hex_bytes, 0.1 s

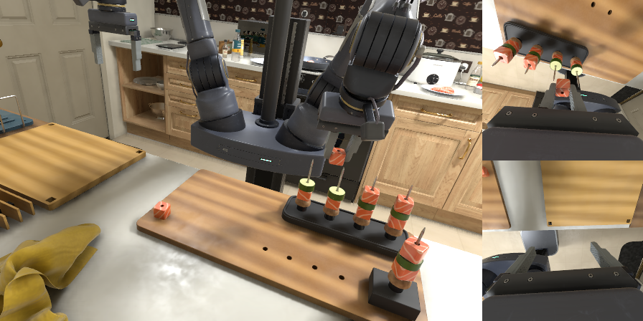R -311 160 800, 0 100 0, -94 0 34, 110. L 207 230 503, 7 92 40, -98 0 18, 26. Base. Camera 421, 4 46 88, 100 -9 0

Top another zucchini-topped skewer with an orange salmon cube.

8007FB7FF8008008000007DE7B881C85B8018B0C63800800800
